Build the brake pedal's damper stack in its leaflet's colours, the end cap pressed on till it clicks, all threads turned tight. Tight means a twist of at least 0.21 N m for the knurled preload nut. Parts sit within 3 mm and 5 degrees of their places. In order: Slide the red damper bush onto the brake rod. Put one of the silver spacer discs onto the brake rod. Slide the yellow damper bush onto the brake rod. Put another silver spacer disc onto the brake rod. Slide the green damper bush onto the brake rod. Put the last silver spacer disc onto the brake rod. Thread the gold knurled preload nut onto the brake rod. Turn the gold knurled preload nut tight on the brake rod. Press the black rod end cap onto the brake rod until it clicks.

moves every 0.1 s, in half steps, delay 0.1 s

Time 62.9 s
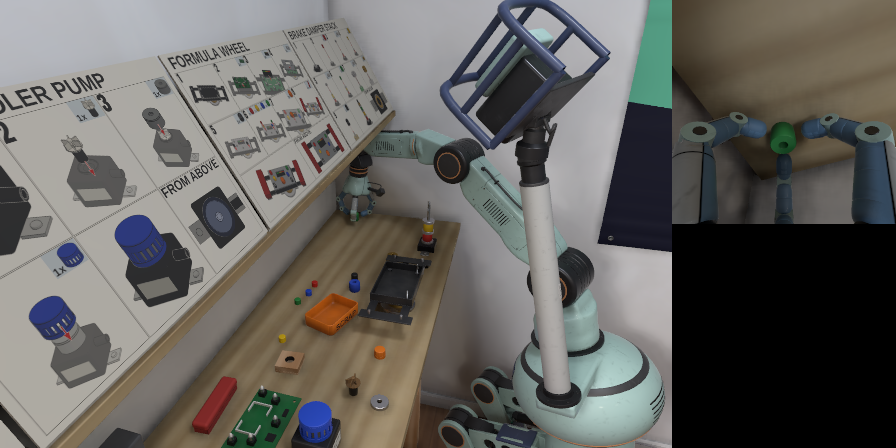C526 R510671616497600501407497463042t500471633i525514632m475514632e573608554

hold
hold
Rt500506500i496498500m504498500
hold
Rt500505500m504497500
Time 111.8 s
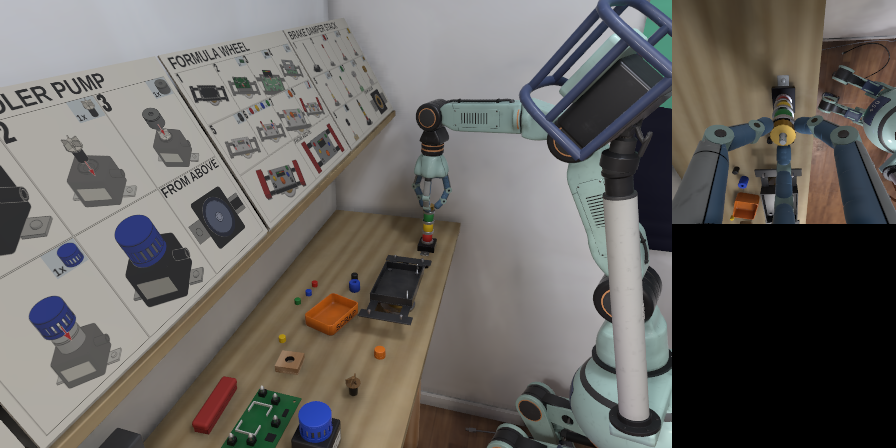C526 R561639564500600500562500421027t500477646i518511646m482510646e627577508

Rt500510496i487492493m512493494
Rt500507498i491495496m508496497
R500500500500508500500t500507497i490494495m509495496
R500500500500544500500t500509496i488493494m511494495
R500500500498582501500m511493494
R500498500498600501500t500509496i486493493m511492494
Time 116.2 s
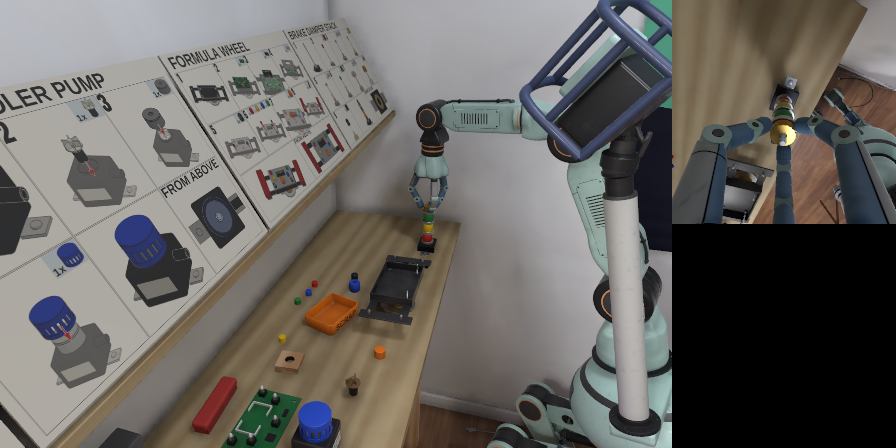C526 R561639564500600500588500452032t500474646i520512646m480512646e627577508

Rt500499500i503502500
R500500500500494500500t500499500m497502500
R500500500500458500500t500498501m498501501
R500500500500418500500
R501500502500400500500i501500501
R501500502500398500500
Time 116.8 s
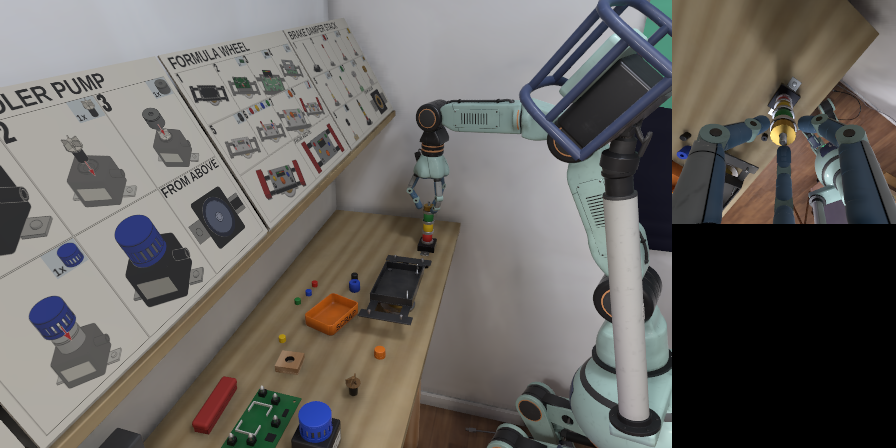C526 R561639564500600500600500492038t500473647i523514646m477513647e627577508

R500500500500398500500i501500500
R500500500500396500500
R500500500500396500500
R500500500501396502500
R498500501501396502500
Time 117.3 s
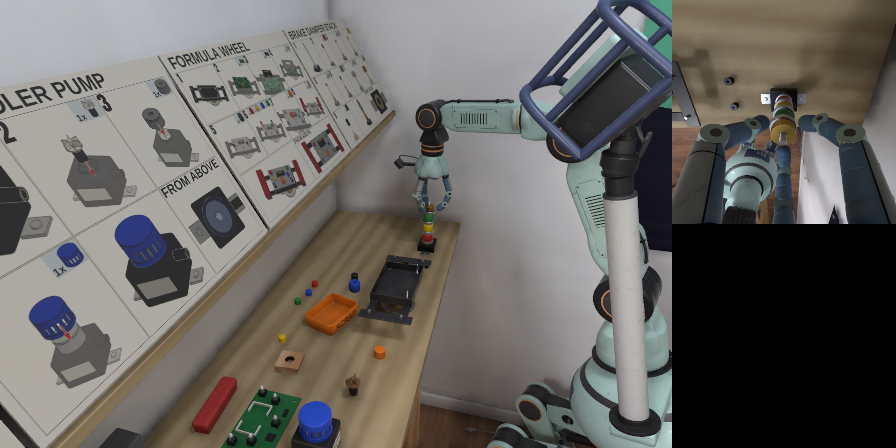C526 R561639564500600500563500578039t500472647i524514646m476513647e627577508

R498500501500396500500
R498500501500396500500
R500500500500396500500
R500500500500396500500
R500500500500398500500
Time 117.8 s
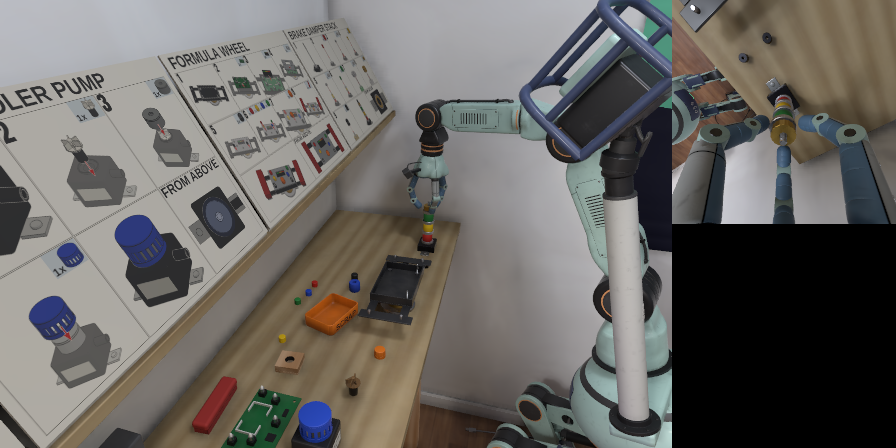C526 R561639564500600500469500595039t500472647i524514646m476513647e627577508

R500500500501398502500
R500500500501396502500
R499500498502396499500
R499500498502396499500
R499500498500396500500
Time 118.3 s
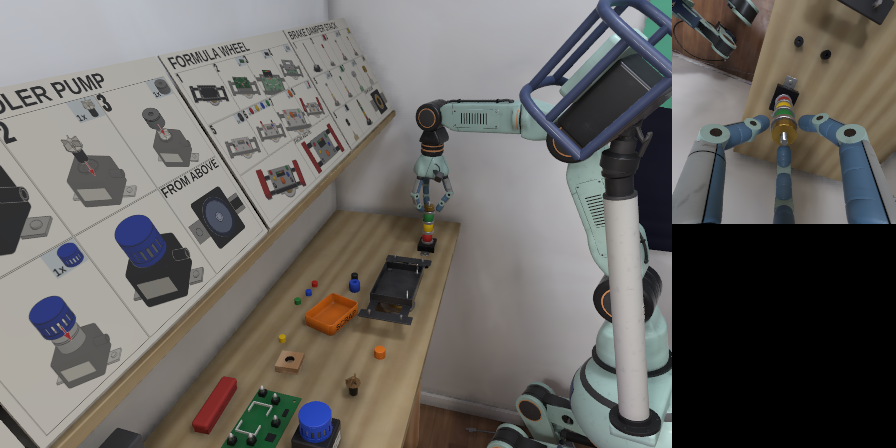C526 R560639564500600500404500528039t500472647i524514646m476513647e627577508

R500500500500396500500
R500500500500396500500
R500500500500398500500
R500500500501396502500
R502500499501396502500
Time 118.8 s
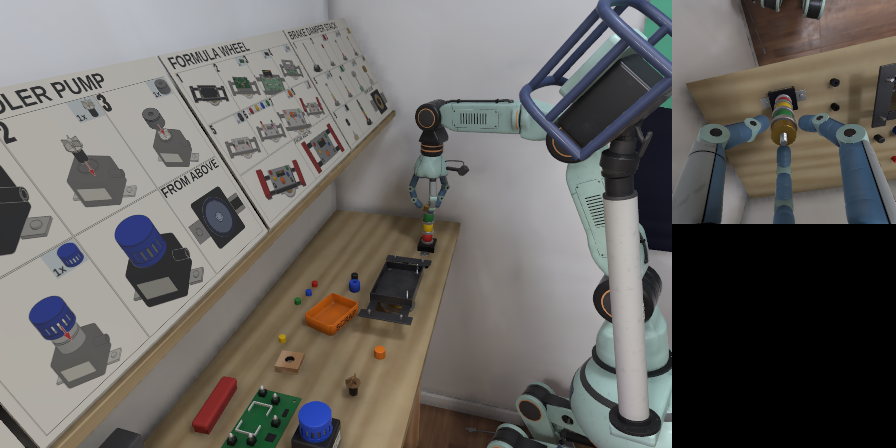C526 R560639564500600500423500436039t500472647i524514646m476513647e627577508

R502500499502396499500
R500500500502396499500
R500500500500398500500
R502500499501398502500
R502500499501396502500
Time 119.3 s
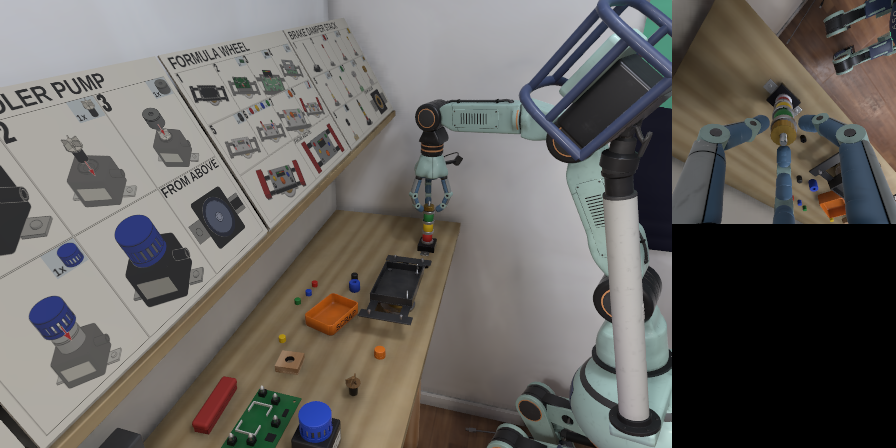C526 R561639564500600500510500401039t500472647i524514646m476513647e627577508

R500500500500402500500
R500500500500440500500
hold
hold
R500500500500500500500
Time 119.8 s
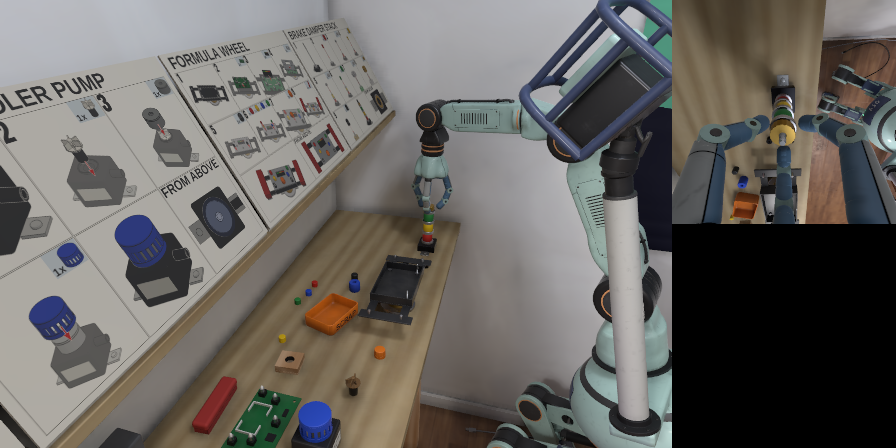C526 R561639564500600500562500422039t500472647i524514646m476513647e627577508

hold
Rt500506500i496498500m504498500
hold
Rt500506500i496498500m505498500
Rt500501500i496498500m504498500
Rt500502499i499500500m501499500
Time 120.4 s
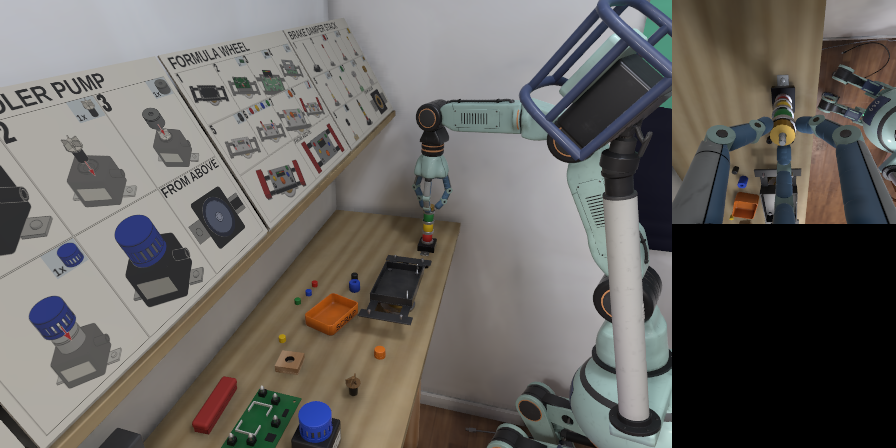C526 R561639564500600500562500422028t500477647i519511646m481511647e627577508

Rt500506498i496498498m505497498
Rt500508497i494496497m507496496
Rt500506498i496497498m505497497
R500500500500508500500t500507497i496498498m506496497
R500500500500544500500t500508497i495497498m507496497
R500500500500582500500i494497497m508495496
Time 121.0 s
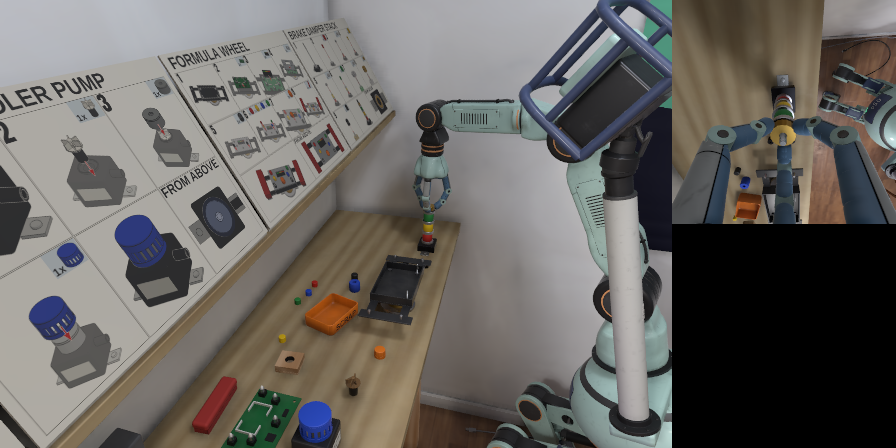C526 R560639564500600500551500414025t500479647i517510645m483511646e627577508

R500498500500600500500t500509497i493496497m509493496
R500498500499602498500t500510496i491495496m510492495
R500500500499604498500t500511495i490494495m511492494
R500500500500604500500
R500500500500604500500
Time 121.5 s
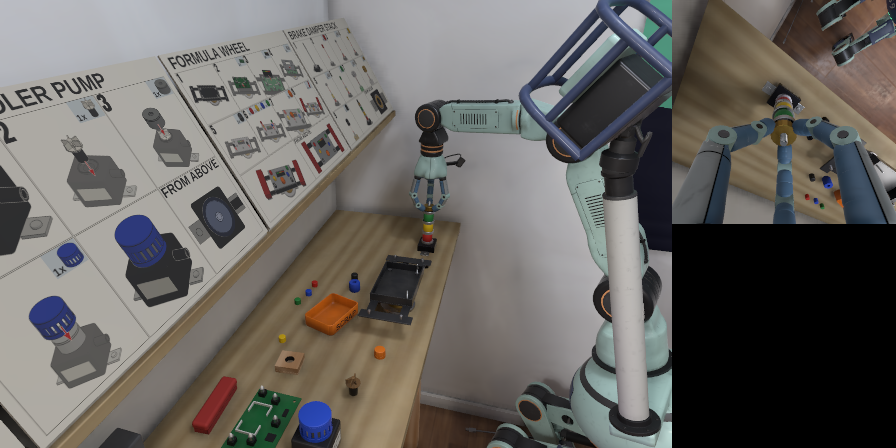C526 R560639564500600500458500409024t500480646i517510645m483511646e627577508

R500500500498604501500t500510496
R500498500498604501500
R500498500499604498500
R500500500499602498500
R500500500500604500500
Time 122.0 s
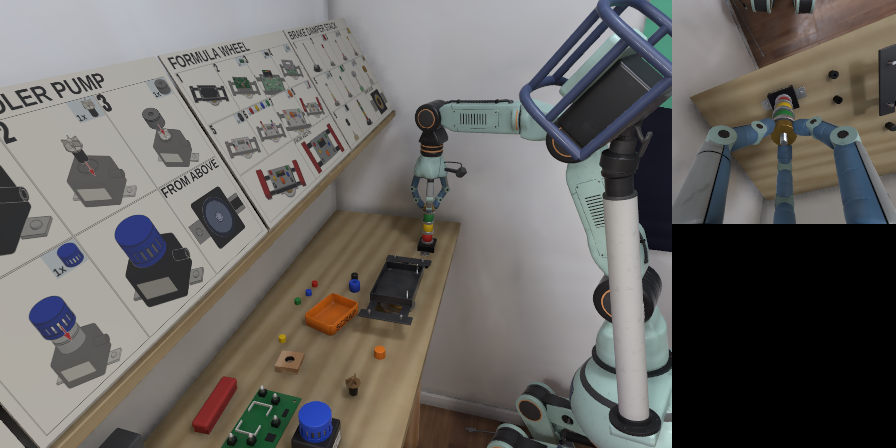C526 R560639564501600500401501484024t500480646i517510645m483511646e627577508

R500500500498604501500
R500500500498602501500m509492495
R501500502500602500500
R501500502500604500500
R500500500500604500500
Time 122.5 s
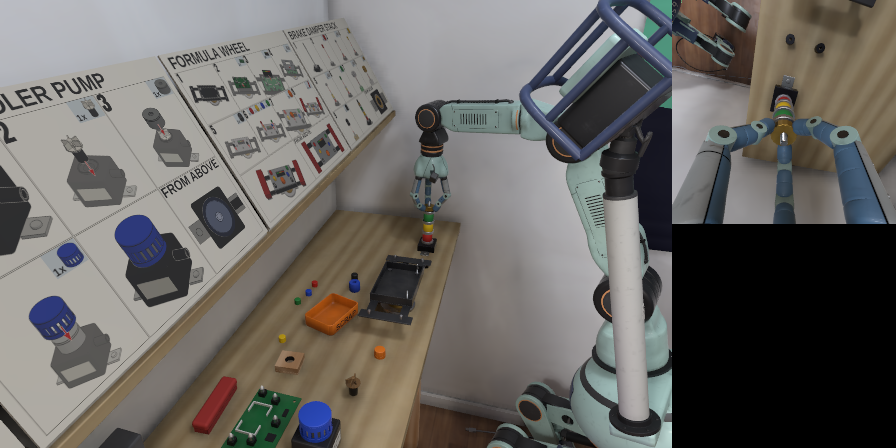C526 R560639564500600500432500573024t500480646i517510645m483511646e627577508

R501500502500602500500
R501500502498602501500
R501500502498604501500
R500500500500606500500
R502500499499602498500
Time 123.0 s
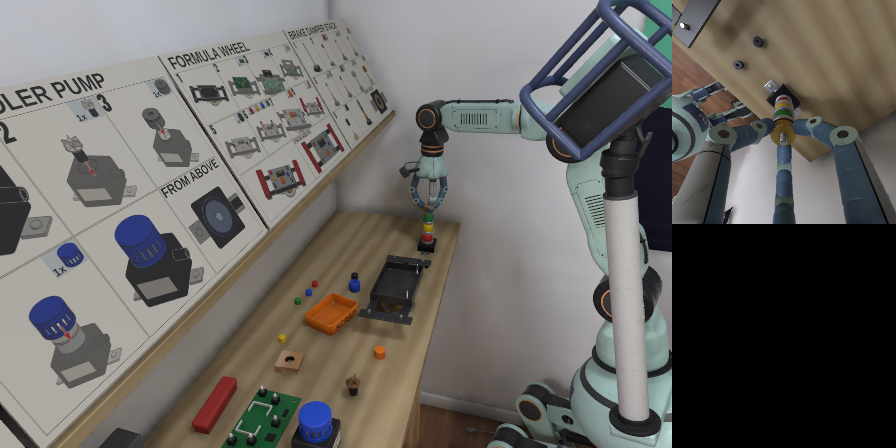C526 R561639564500600500523500597024t500480647i517510645m483510646e627577508

R502500499499604498500
R501500502500604500500
R502500499500604500500i491496495
R502500499500604500500
R500500500500604500500
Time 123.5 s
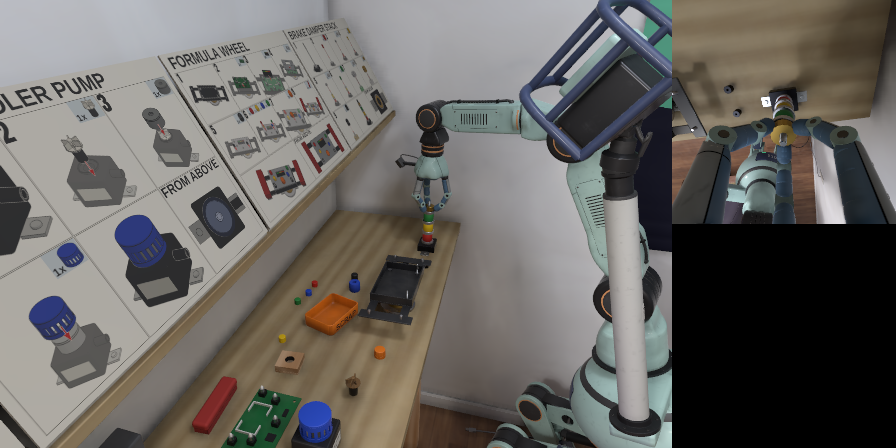C526 R561639564500600500594500535024t500480647i516510645m483510646e627577508

R502500499500604500500
R502500499499604498500i490494495
R500498500499598498500
R500500500500560500500t500511495m510492494
R502500499500520500500
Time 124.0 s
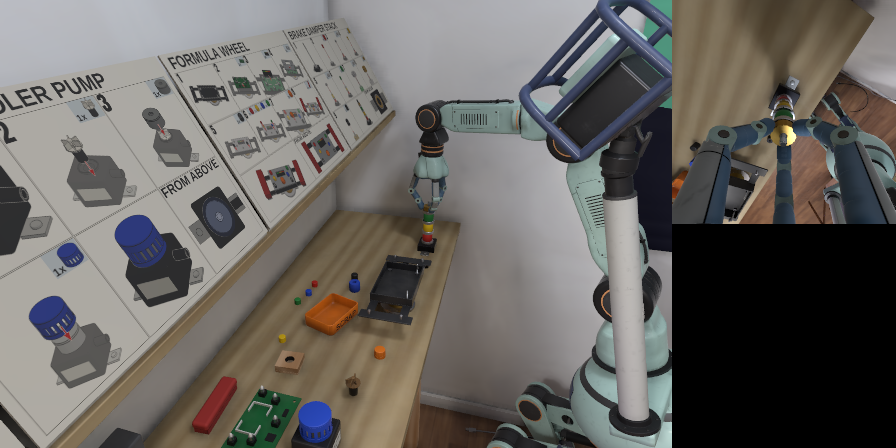C526 R561639564500600500588500453024t500480647i516510644m483510646e627577508

Rt500509496i492495497m509493496
Rt500511495i490495496m510493495
Rt500509496i492496496m509494496
Rt500503499i497498499m503498499
Rt500499500i501500500m499500500
Rt500497500i503502500m497501500
Rt500496500i504503500m496502500
hold
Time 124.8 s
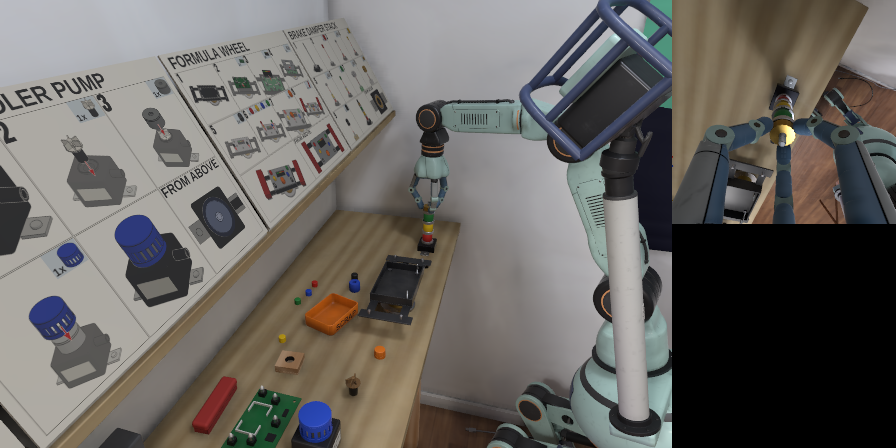C526 R561639564500600500588500452030t500476647i519511645m480511646e627577508

Rt500497500i501501500
Ri502501501m498501500
R500500500500494500500i502501501m498501500
R500500500500456500500i503501501
R499500503500416500500
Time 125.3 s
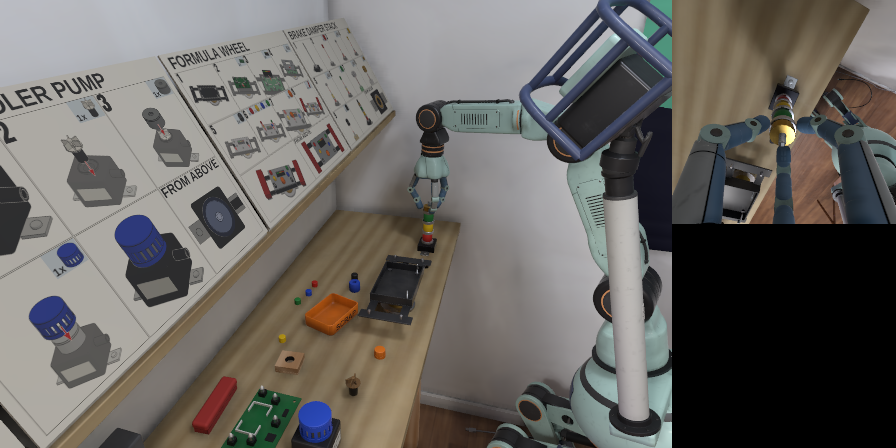C526 R561639564500600500594500465037t500473647i522513646m477513646e627577508

R499500503501398502500m499501501
R500500500501394502500
R500500500500392500500
R500500500500394500500
R501500502501396502500
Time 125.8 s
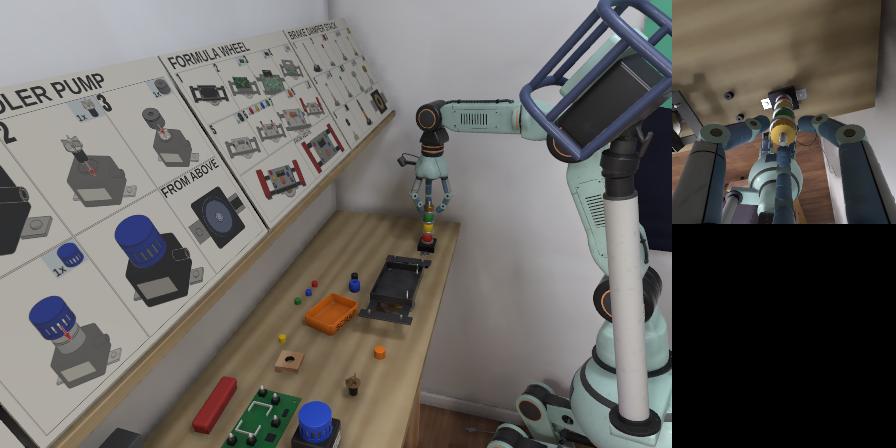C526 R561639564500600500581500559039t500473647i523513646m476514647e627577508

R501500502501394502500
R498500501502394499500
R498500501502392499500
R500500500500394500500
R500500500500394500500
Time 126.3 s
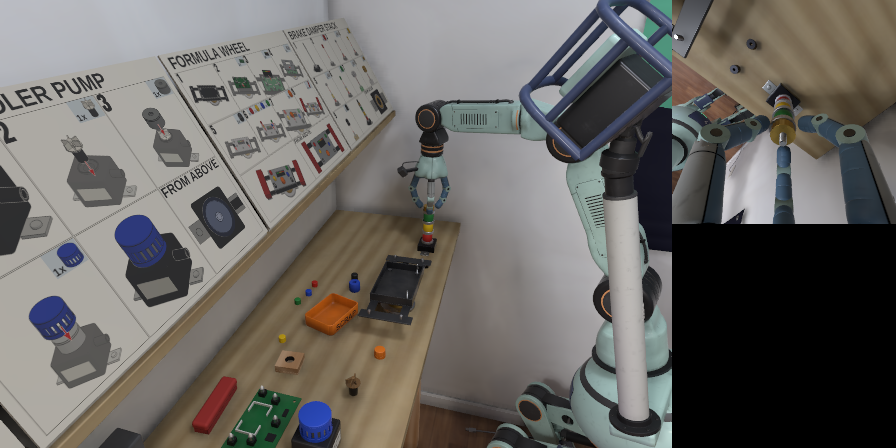C526 R561639565500600500493500600039t500473647i523513646m476514647e627577508

R497500499500396500500
R497500499500394500500
R500500500500394500500
R500500500500394500500
R499500498500394500500
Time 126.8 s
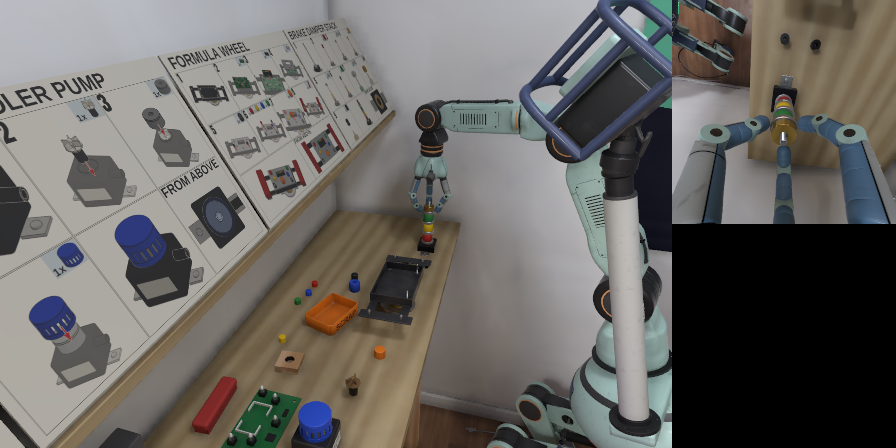C526 R560639564500600500412500548039t500473647i523513646m476514647e627577508

R499500498501396502500
R499500498501394502500
R502500499500394500500
R500500500502394499500
R500500500502396499500
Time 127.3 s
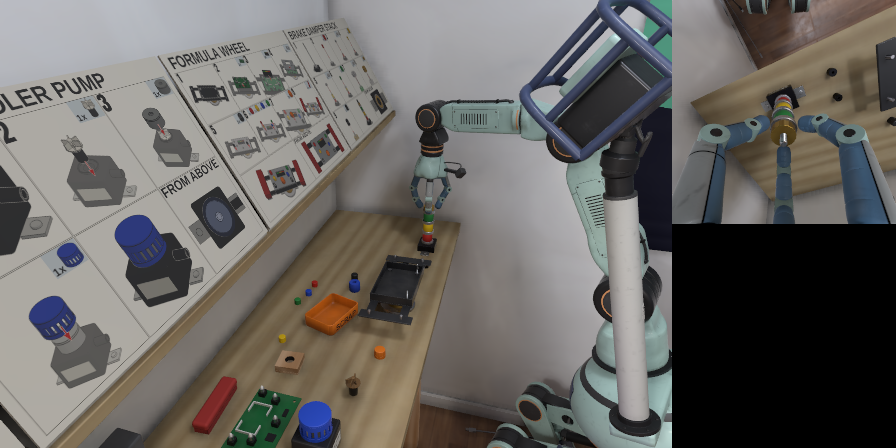C526 R560639564500600500412500452039t500473647i523513646m476514647e627577508

R501500497500396500500
R502500499500402500500
R500500500500438500500
R500500500500478500500
hold
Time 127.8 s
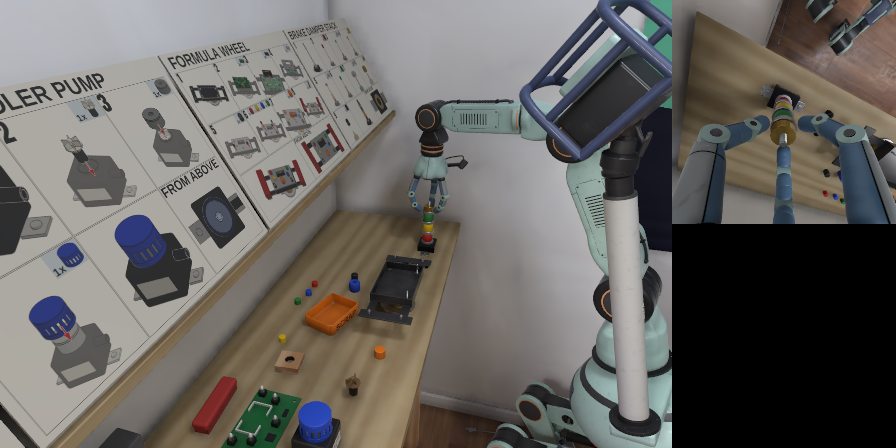C526 R560639564500600500461500408039t500473647i523513646m476514647e627577508

hold
Rt500506500i497498501m505497500
hold
Rt500506499i496498500m506497499
Rt500504500i495497500m505497500
Rt500503499i496498498m504498498
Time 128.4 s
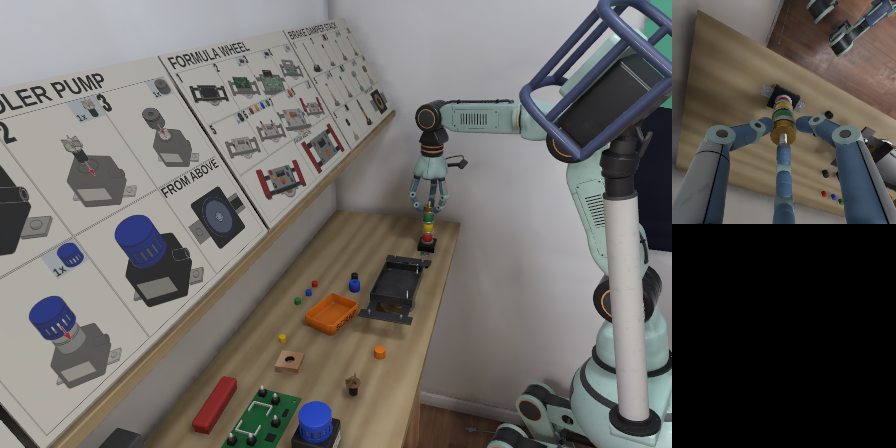C526 R561639564500600500461500408029t500478647i520512647m481511647e627577508

Rt500507497i491495496m509495495
R500500500500506500500t500509496i490494495m512493494
R500500500500542500500t500510496i491494495m512493494
R500500500500580500500t500509496
R500498500500596500500t500510496i490495495m511492494
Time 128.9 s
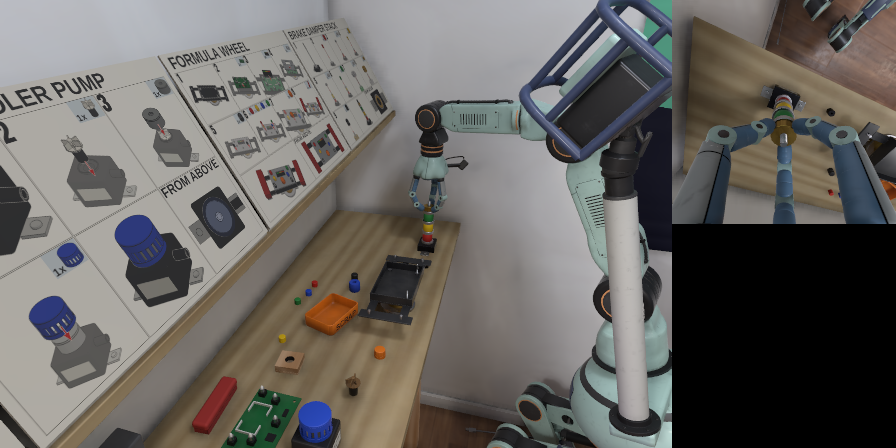C526 R560639564500600500442500418024t500480646i517509646m483511646e627577508

R500498500500600500500t500511495i488494494m512491493
R500498500500600500500t500512494i487493493m514489492
R500498500498600501500t500513494i486492493m515489492
R500498500498602501500i486492492m515489491
R501498502500600500500
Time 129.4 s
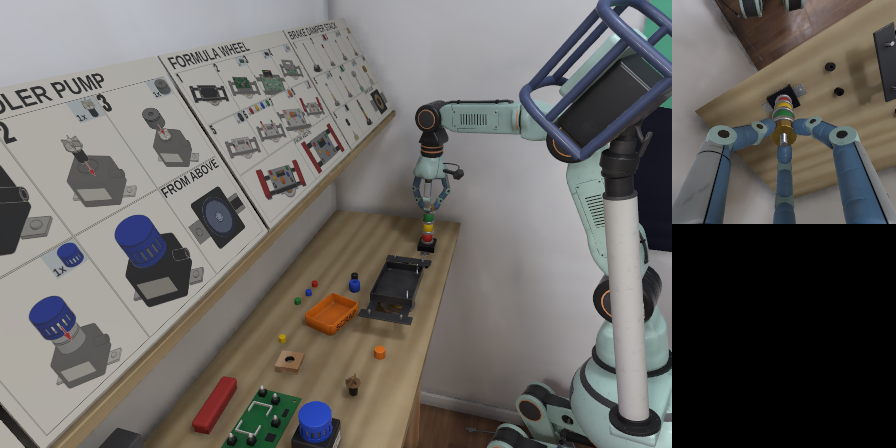C526 R560640564500600500400500499023t500481646i517510645m483511646e627577508

R501498502500600500500
R501498502500600500500
R501498502498602501500t500509496i490496496m509491495
R500498500498600501500i489496495m508490495
R500498500499586498500
